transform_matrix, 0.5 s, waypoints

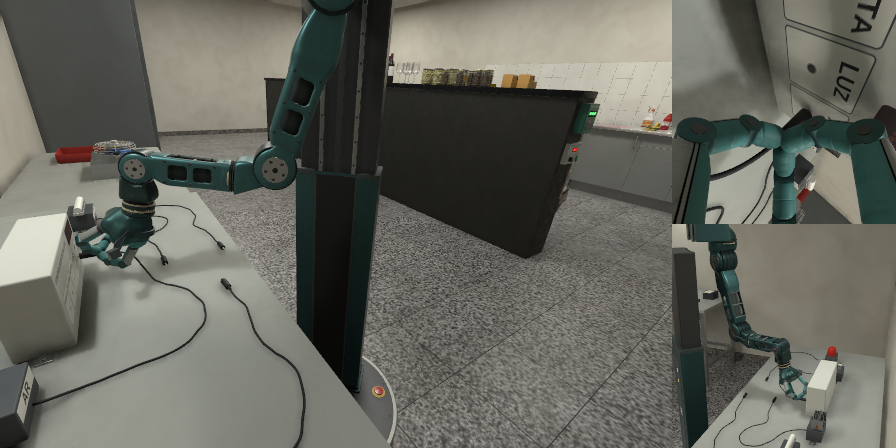R 257 -469 49, 14 -76 -64, -8 -65 75, 1, tips 0 -9 137, 5 3 133, -9 5 137. Base. Camera 750 168 421, -90 -18 -41, -21 98 5
matrix: 0.986 -0.084 0.144 0.257 0.055 -0.652 -0.756 -0.469 0.157 0.754 -0.638 0.049; gripper: 0.001; thumb: 0.000 -0.009 0.137; index: 0.005 0.003 0.133; middle: -0.009 0.005 0.137
base: 0.000 0.000 0.000

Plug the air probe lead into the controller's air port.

matrix: 0.985 -0.084 0.153 0.268 0.063 -0.650 -0.757 -0.480 0.163 0.755 -0.635 0.053; gripper: 0.006; thumb: 0.000 0.009 0.123; index: -0.011 -0.006 0.119; middle: 0.012 -0.007 0.116
